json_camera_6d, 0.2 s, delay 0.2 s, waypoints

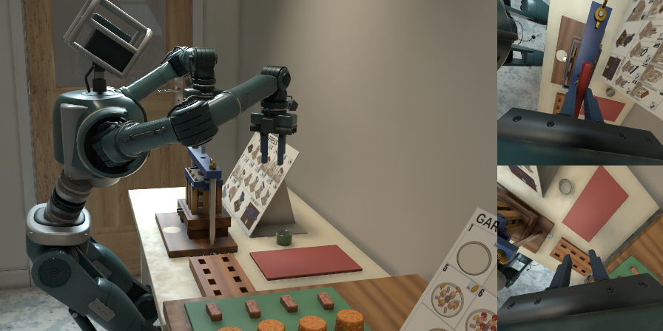R 62 -15 1462, -2 97 25, 92 12 -37, 32. L -131 -104 1663, -2 97 26, 94 -6 32, 16. Base. Camera 658, 3 -97 -26
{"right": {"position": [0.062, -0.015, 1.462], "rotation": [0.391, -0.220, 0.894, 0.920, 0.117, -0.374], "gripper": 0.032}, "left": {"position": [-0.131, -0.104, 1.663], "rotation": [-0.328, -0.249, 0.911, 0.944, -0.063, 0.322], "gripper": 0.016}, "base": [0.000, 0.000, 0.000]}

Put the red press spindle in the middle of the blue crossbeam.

{"right": {"position": [0.061, -0.016, 1.462], "rotation": [0.389, -0.218, 0.895, 0.921, 0.124, -0.370], "gripper": 0.032}, "left": {"position": [-0.132, -0.099, 1.668], "rotation": [-0.330, -0.248, 0.911, 0.944, -0.064, 0.325], "gripper": 0.008}, "base": [0.000, 0.000, 0.000]}
